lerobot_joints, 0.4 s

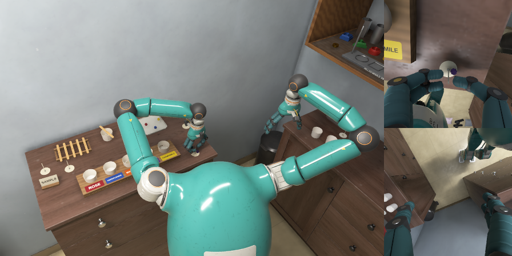R joints 55 132 -3 120 -40 98 126, 283 -336 210, 0 0 -100, 0 100 0, 126, tips 0 -75 146, 12 74 147, -12 74 147. L joints 124 49 -81 118 -72 82 33, 365 26 35, 1 0 -100, 48 -88 0, 15, tips 0 17 129, 12 -16 130, -12 -15 131. Torso joints 430. Base. Camera -595 227 1099, 71 -13 -69, -15 -99 4
{"right_j1.pos": 55.2, "right_j2.pos": 132.1, "right_j3.pos": -3.3, "right_j4.pos": 119.8, "right_j5.pos": -39.8, "right_j6.pos": 98.5, "right_j7.pos": 125.6, "right_grip.pos": 100, "right_thumb_x.pos": 0.0, "right_thumb_y.pos": -74.9, "right_thumb_z.pos": 145.6, "right_index_x.pos": 11.5, "right_index_y.pos": 73.6, "right_index_z.pos": 146.7, "right_middle_x.pos": -11.5, "right_middle_y.pos": 73.6, "right_middle_z.pos": 146.7, "left_j1.pos": 124.1, "left_j2.pos": 49.1, "left_j3.pos": -81.4, "left_j4.pos": 118.4, "left_j5.pos": -72.5, "left_j6.pos": 81.9, "left_j7.pos": 33.1, "left_grip.pos": 12, "left_thumb_x.pos": 0.0, "left_thumb_y.pos": 16.9, "left_thumb_z.pos": 129.2, "left_index_x.pos": 11.5, "left_index_y.pos": -15.7, "left_index_z.pos": 130.3, "left_middle_x.pos": -11.5, "left_middle_y.pos": -15.4, "left_middle_z.pos": 130.5, "t1.pos": 429.9, "forward.pos": 0.0, "left.pos": 0.0, "turn_left.pos": 0.0}

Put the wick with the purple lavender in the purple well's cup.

{"right_j1.pos": 54.4, "right_j2.pos": 131.9, "right_j3.pos": -3.2, "right_j4.pos": 120.0, "right_j5.pos": -40.1, "right_j6.pos": 98.1, "right_j7.pos": 125.7, "right_grip.pos": 100, "right_thumb_x.pos": 0.0, "right_thumb_y.pos": -74.9, "right_thumb_z.pos": 145.6, "right_index_x.pos": 11.5, "right_index_y.pos": 73.6, "right_index_z.pos": 146.8, "right_middle_x.pos": -11.5, "right_middle_y.pos": 73.6, "right_middle_z.pos": 146.8, "left_j1.pos": 120.1, "left_j2.pos": 48.0, "left_j3.pos": -76.9, "left_j4.pos": 116.5, "left_j5.pos": -74.0, "left_j6.pos": 86.2, "left_j7.pos": -10.3, "left_grip.pos": 12, "left_thumb_x.pos": 0.0, "left_thumb_y.pos": 16.8, "left_thumb_z.pos": 128.7, "left_index_x.pos": 11.5, "left_index_y.pos": -16.0, "left_index_z.pos": 130.0, "left_middle_x.pos": -11.5, "left_middle_y.pos": -15.0, "left_middle_z.pos": 130.4, "t1.pos": 431.8, "forward.pos": -0.1, "left.pos": 0.1, "turn_left.pos": 0.0}
